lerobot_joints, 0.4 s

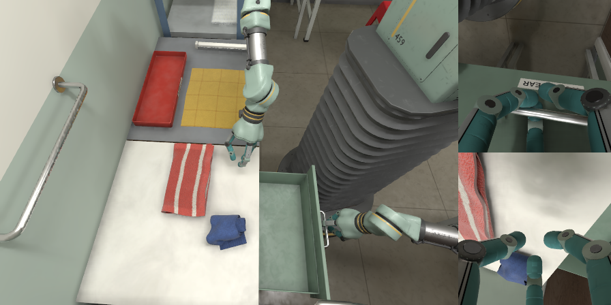R joints 90 10 -123 94 -131 42 125, 530 58 860, 30 36 -89, -83 55 -5, 24, tips 0 -20 147, 17 10 146, -17 10 146. L joints -26 42 -14 118 54 -70 -27, 254 285 682, 26 -24 -94, -25 92 -30, 9, tips 0 13 144, 0 -4 143, -18 -9 152. Torso joints 419. Base. Camera 628 407 1556, -9 -48 -88, -98 20 -1
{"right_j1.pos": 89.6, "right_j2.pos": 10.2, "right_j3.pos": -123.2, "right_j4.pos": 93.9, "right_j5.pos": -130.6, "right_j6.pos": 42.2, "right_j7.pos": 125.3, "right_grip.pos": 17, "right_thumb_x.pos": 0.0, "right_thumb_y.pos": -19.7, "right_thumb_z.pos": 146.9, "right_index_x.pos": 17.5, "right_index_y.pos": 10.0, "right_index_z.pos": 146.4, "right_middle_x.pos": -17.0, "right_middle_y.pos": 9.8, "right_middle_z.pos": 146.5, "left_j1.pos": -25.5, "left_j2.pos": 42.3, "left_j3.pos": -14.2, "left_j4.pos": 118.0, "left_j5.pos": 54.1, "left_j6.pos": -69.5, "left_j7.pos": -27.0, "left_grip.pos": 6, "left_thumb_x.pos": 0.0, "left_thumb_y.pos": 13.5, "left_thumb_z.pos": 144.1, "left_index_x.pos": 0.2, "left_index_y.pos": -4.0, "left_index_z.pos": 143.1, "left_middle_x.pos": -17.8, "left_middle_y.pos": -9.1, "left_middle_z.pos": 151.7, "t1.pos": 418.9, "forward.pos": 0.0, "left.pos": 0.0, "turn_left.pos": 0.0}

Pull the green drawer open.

{"right_j1.pos": 89.6, "right_j2.pos": 10.2, "right_j3.pos": -123.1, "right_j4.pos": 94.2, "right_j5.pos": -131.0, "right_j6.pos": 42.4, "right_j7.pos": 125.6, "right_grip.pos": 17, "right_thumb_x.pos": 0.0, "right_thumb_y.pos": -19.8, "right_thumb_z.pos": 146.9, "right_index_x.pos": 17.3, "right_index_y.pos": 9.8, "right_index_z.pos": 147.1, "right_middle_x.pos": -17.7, "right_middle_y.pos": 10.3, "right_middle_z.pos": 147.0, "left_j1.pos": -26.7, "left_j2.pos": 42.6, "left_j3.pos": -13.8, "left_j4.pos": 118.5, "left_j5.pos": 53.8, "left_j6.pos": -69.1, "left_j7.pos": -27.2, "left_grip.pos": 16, "left_thumb_x.pos": 0.0, "left_thumb_y.pos": -3.3, "left_thumb_z.pos": 134.3, "left_index_x.pos": -18.2, "left_index_y.pos": 7.7, "left_index_z.pos": 127.1, "left_middle_x.pos": 23.5, "left_middle_y.pos": 13.1, "left_middle_z.pos": 121.1, "t1.pos": 419.0, "forward.pos": 0.1, "left.pos": 0.0, "turn_left.pos": 0.0}
